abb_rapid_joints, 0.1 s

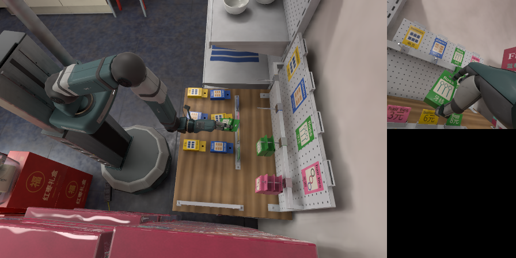R joints -4 60 115 -83 23, 671 73 146, 76 30 -58, 64 -27 72, 52, tips 15 0 124, 15 91 126, 6 43 65. Torso joints 650. Base. Camera 679 -317 981, -16 38 -91, 97 22 -7
MoveAbsJ [-4.3,60.3,114.7,-83.3,23.3], vmax, fine, tool0;
g_MoveTo 51.5;
Set_thumb [15.3,0.4,124.4];
Set_index [14.9,90.5,125.6];
Set_middle [6.4,43.4,64.9];
Set_torso [650.1];
Set_base [0.0,0.0,0.0];

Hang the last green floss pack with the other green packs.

MoveAbsJ [0.0,68.7,100.7,-92.5,24.6], vmax, fine, tool0;
g_MoveTo 36.5;
Set_thumb [14.7,7.6,125.5];
Set_index [15.2,83.4,126.1];
Set_middle [6.4,43.4,64.8];
